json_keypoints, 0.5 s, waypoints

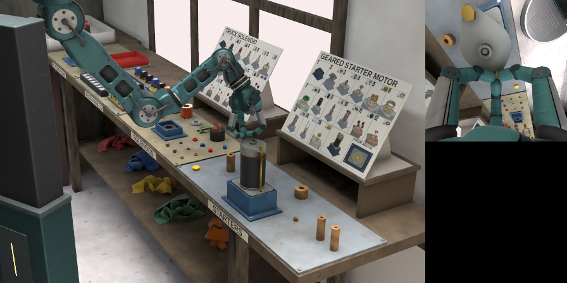R 451 -329 210, 1 0 -100, -20 98 0, 6, tips 0 -11 134, 11 6 136, -9 5 135. Base. Camera -1070 -1146 951, 78 48 -40, 52 -85 0
{"arm": {"points": [449.6, -329.2, 330.3, 453.4, -342.0, 210.4, 448.2, -316.6, 210.3], "thumb": [0.0, -10.5, 134.4], "index": [10.8, 6.2, 136.5], "middle": [-9.3, 5.4, 134.6]}, "base": [0.0, 0.0, 0.000]}

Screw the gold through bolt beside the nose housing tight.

{"arm": {"points": [450.9, -330.0, 332.0, 446.0, -343.2, 212.0, 455.7, -316.6, 212.0], "thumb": [0.0, -13.3, 139.3], "index": [9.9, 5.3, 136.5], "middle": [-11.3, 6.4, 138.6]}}
